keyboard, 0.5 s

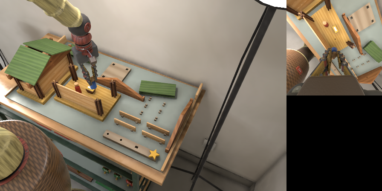R -228 799 756, 1 100 -1, 83 0 55, 19. Base. Camera 1025, 0 77 63, 100 0 0

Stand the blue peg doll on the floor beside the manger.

> a11 f83 w27 q24 x19
